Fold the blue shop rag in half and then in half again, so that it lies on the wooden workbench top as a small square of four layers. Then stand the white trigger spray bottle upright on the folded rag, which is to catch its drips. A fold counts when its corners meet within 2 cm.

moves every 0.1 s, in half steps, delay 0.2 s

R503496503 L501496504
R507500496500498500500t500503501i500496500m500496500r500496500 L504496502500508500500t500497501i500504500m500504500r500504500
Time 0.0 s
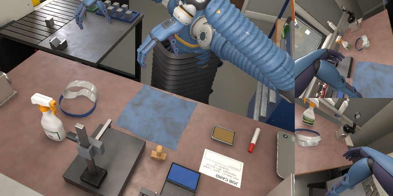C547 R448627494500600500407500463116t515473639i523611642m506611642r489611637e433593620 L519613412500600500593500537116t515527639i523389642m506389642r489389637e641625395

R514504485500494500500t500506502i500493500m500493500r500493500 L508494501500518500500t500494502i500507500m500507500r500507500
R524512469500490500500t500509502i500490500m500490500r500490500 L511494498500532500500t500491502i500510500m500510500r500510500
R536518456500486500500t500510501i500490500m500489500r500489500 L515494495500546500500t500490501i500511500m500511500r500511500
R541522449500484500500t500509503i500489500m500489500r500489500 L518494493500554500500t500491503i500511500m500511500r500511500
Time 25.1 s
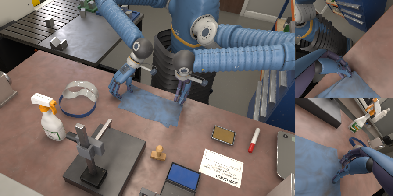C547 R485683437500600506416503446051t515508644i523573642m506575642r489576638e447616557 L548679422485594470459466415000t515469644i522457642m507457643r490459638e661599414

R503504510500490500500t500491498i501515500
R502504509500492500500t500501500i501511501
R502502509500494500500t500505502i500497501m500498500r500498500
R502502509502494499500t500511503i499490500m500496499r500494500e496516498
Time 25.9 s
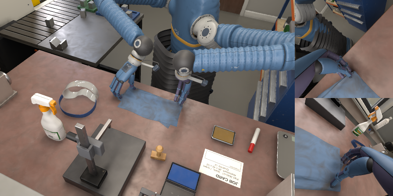C547 R486683439498600505424501435066t515500643i522581641m506581641r489581638e444617561 L548679422485594470459466415000t515469644i522457642m507457643r490459638e661599414

Rt500504501r500494500
Rm500498501r500495500
Rm500498501r500496500
Rt499501501i500502501m500500501r500499500
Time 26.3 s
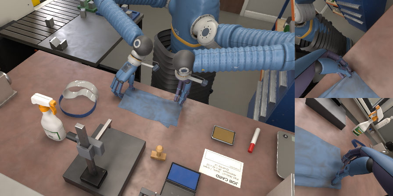C547 R486683439499600505424502436056t516504644i522574641m506576641r489574638e444617561 L548679422485594470459466415000t515469644i522457642m507457643r490459638e661599414

R498502501498498501500t499494502i501510502m500509501r500510500
R497502500t499487499i501518501m500518500r500520500
R497504500500498503500t500492498i501520500m500518500
R497506500500498503500t500487494i500516499r500515499
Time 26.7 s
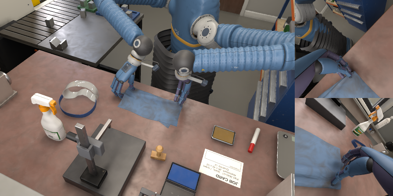C547 R486683439498600505424502435059t515502645i522576642m506577642r489574638e444617561 L548679422485594470459466415000t515469644i522457642m507457643r490459638e661599414

R497504500498498501500t500489494i500513500m500505500
R497504500t500493495i500510500
R497502500500498500500t500499500i500507500
R497502500t500502502
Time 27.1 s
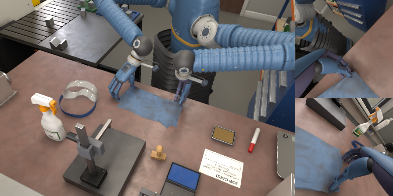C547 R486683438497600504425501434093t515486640i523595642m506595642r489595637e444617561 L548679422485594470459466415000t515469644i522457642m507457643r490459638e661599414

R496502498500498500500t500502500i500502500
Rt500503498i501500500
Ri501499501m500501500
R498498501t500501500i501498501
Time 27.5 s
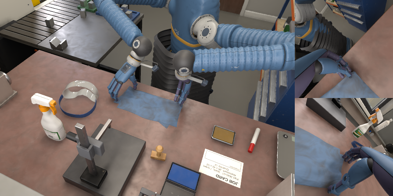C547 R485683437497600503426500433096t515486641i523600642m506595642r489596637e444617561 L548679422485594470459466415000t515469644i522457642m507457643r490459638e661599414

R497490500i500497501
R496480498
R496466498i500498500
R499466498i500498500
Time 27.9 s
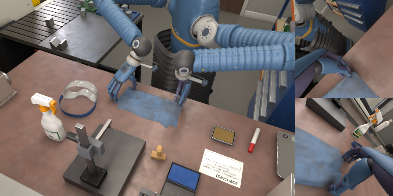C547 R484683437496600503426499433094t515488641i523598642m506596642r489596637e444617561 L548679422485594470459466415000t515469644i522457642m507457643r490459638e661599414

R500480500
hold
hold
R500496503
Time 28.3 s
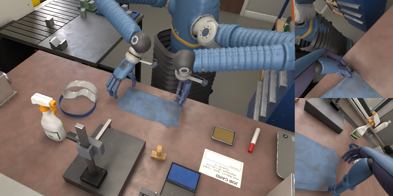C547 R484678436497600504426500433093t515488641i523596643m506596642r489596637e445615561 L548679422485594470459466415000t515469644i522457642m507457643r490459638e661599414

Rt500500503m500498500r500498500
R500496500502500499500t500504502i500496500m500495500r500494500
R499496496503502497500t500509500i500492500m500492500r500491500
R498496494503502497500t500512500i500490500m500490500r500490500
R499496496503502497500t500503499i500489500m500489500r500489500
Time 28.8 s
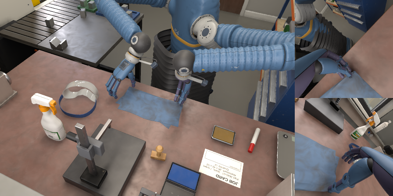C547 R484678436497600504426501433091t515488643i523595643m506594642r489594637e445615561 L548679422485594470459466415000t515469644i522457642m507457643r490459638e661599414

R497494497503502497500t500503500i500489500m500489500r500489500
R497494497503502497500t500504498i500489500m500489500r500489500
R497494497502502496500t500508499i500489500m500489500r500494500
R498496494502504496500t500506501i500494500m500495500r500495500
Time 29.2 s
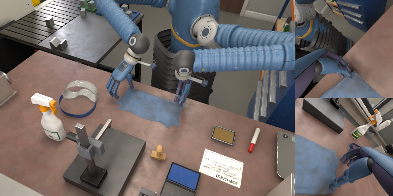C547 R483678435499600507425504434072t515494644i523581643m506581642r489580637e446615559 L548679421485594470459466415000t515469644i522457642m507457643r490459638e661599414

R498496494t500507501i500496500m500496500r500496500
R499496496502502499500t500509501
R499494496503502497500t500506501m500499500
R498494494503502497500i500496499m500498499
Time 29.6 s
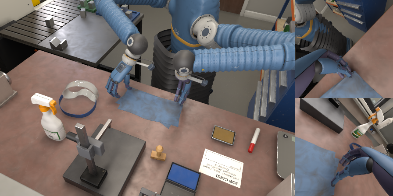C547 R482678433502600508423507436053t515503644i523571643m506571642r489572637e447616558 L548679422486594470459466415000t515469644i522457642m507457643r490459638e661599414

R499494496502502496500i500499500m500500499
R499496496502502496500t500503500m500501500
R496496495503504497500m500501501
R497496497i500501500
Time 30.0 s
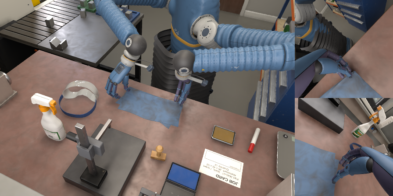C547 R482677432505599510423510437045t515509645i523568642m506569641r489570637e448617556 L548679422485594470459466415000t515469644i522457642m507457643r490459638e661599414

R499502498502502499500t500502500i500499499m500499500
R500510500i500501500
R500518503
R501520504i500501500
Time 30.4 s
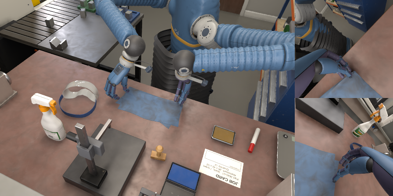C547 R481678430506599512422512439042t515512644i523569642m506570642r489570637e448617555 L548679422485594470459466415000t515469644i522457642m507457643r490459638e661599414

R501516504
R501512502
hold
hold
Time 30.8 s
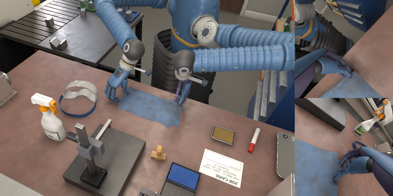C547 R481682431507599512422513439042t515513645i523570642m506569642r489570637e448620554 L548679422486594470459466415000t515469644i522457642m507457643r490459638e661599414

Ri500501501
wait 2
R504500505501494502500t500496499i500507501m500505500r500504500
R505500503501488504500t500492499i501512501m500508500r500508500
R504502502500486506500t500489499i501517501m500511500r500511500
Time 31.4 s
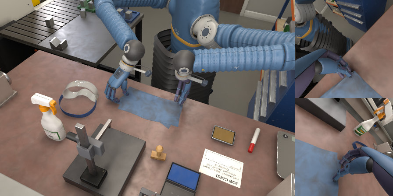C547 R481683430506599512421512439041t515513645i523568641m506569642r489570637e448620554 L548679422485594470459466415000t515469644i522457642m507457643r490459638e661599414

R504502502500486503500t500488498i501521501m500511500r500511500
R503502503498488501500t500489498i501524500m500511500r500511500
R503502503498490501500t500489498i501525499m500511500r500511500
R501504502498490501500t500489501i501525498m500511500r500511500
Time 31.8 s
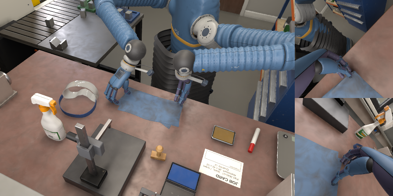C547 R482682430502599512427509432063t515502643i523579641m506581642r489581637e448619555 L548679422485594470459466415000t515469644i522457642m507457643r490459638e661599414

R501504502500492500500t500489500i500523498m500511500r500511500
R503502503500492500500t500493500i500518498m500509500r500509500
R503502503500492500500t500493498m500507500
R503500503500492500500i500503500m500506501
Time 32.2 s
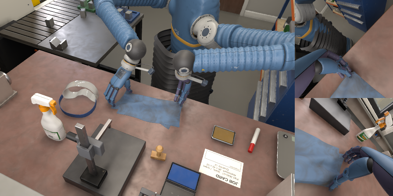C547 R482683430500600510432507427096t515489643i523606640m506594642r489596637e447619556 L548679422485594470459466415000t515469644i522457642m507457643r490459638e661599414

R503500503500492500500i500490502
R503500503500494500500i500485503m501506501
R503500503500494500500i500487502m501506500
R504500502500494500500i500491501
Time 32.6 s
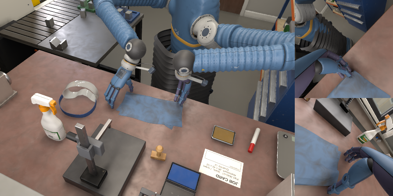C547 R482683430498600509436505424108t515483642i523614640m505598642r489601637e446620557 L548679422485594470459466415000t515469644i522457642m507457643r490459638e661599414

R504502502500494500500i500493501
R505500503500494500500i500493502
R504500505500494500500m500500501
R504500505499494498500i501494501m500498500
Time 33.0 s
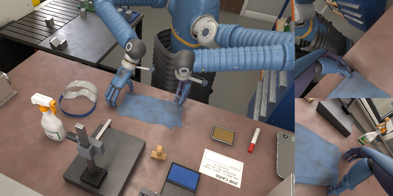C547 R482683430497600508438504421106t515483641i522603641m506603642r489601637e445620558 L548679421486594470459466415000t515469644i522457642m507457643r490459638e661599414

R505502503i501494501m500496500
R505502503500496500500
R505500503501494502500i501495501
R503494503
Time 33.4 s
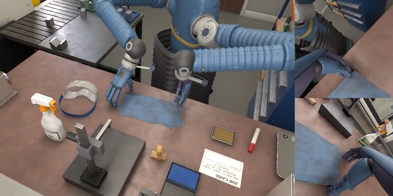C547 R483683430496600506441502419104t515482641i522600642m506602642r489601637e445620559 L548679422485594470459466415000t515469644i522457642m507457643r490459638e661599414

R503484503i502496500
R503468503
R500456503i500503499
R500468503i499504500
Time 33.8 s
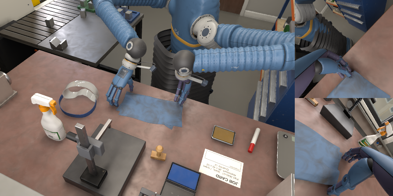C547 R483682430495600506443502418101t515482641i523596643m506600642r489601637e445619559 L548679421486594470459467415000t515469644i522457642m507457643r490459638e661599414

R500486503
hold
hold
R503496503
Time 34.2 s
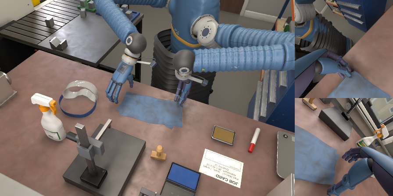C547 R483677430495600506443502418102t515482641i523599642m506600642r489601637e445617560 L548679422485594470459466415000t515469644i522457642m507457643r490459638e661599414

hold
hold
R503496503
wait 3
R502496506499496498500t500504500i500498500m500496500r500496500
R504496507499494498500t500506502i500494500m500493500r500493500
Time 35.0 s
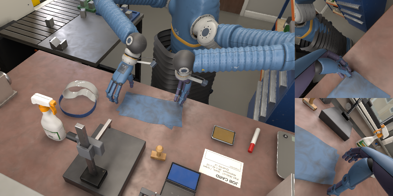C547 R483677430495600506443502418102t515482641i523600643m506600642r489601637e445617559 L548679422485594470459466415000t515469644i522457642m507457643r490459638e661599414

R504496507499492498500t500508501i500491499m500490500r500490500
R507496508499490498500t500510500i500489500m500490500r500489500
R507496508497490497500t500507499i500489500m500489500r500489500
R505496506497492497500t500505499i500489500m500489500r500489500
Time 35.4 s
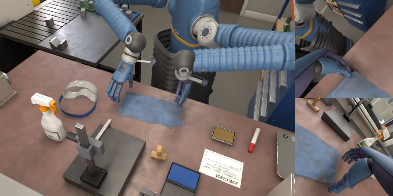C547 R484676431496600505447502415087t515490643i523592642m506592642r489592637e444617561 L548679422485594470459466415000t515469644i522457642m507457643r490459638e661599414

R504496507499492498500t500505501i500489500m500489500r500489500
R504496507499492498500i500489500m500489500r500489500
R504494507499492498500t500508499i500495500m500495500r500495500
R505496506499492498500t500506500i500495500m500495500r500496500
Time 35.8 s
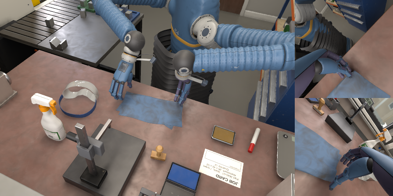C547 R485676432497600504453502412067t515495643i523578642m506578642r489578637e443619563 L548679422485594470459466415000t515469644i522457642m507457643r490459638e661599414

R507496508497490500500t500507501
R507496508497490500500t500509501m500498500
R505494509499492498500t500505501
R504494507499492498500t500505500
